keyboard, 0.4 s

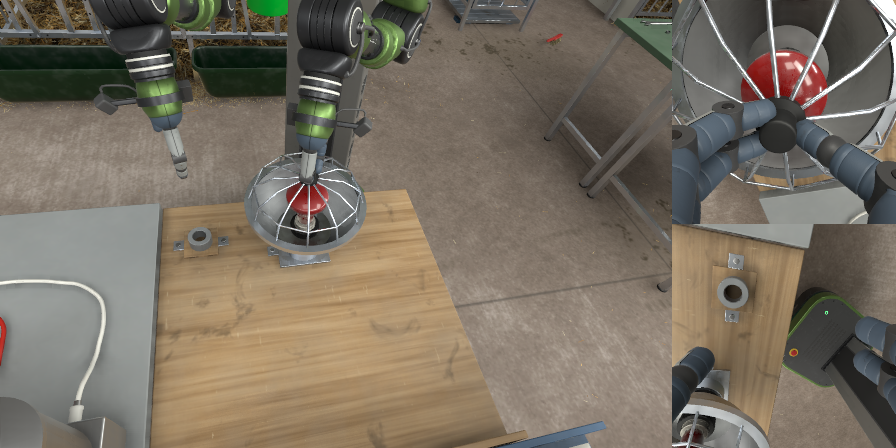R -225 491 518, -8 98 16, -46 -18 87, 90, tips 0 -54 145, 12 52 146, -12 53 147. L 14 488 483, 0 100 5, -14 5 -99, 12, tips 0 14 143, 12 -14 145, -12 -16 145. Base. Camera 715, 10 79 60, 99 -12 0

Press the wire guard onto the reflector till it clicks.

L> f1 x12
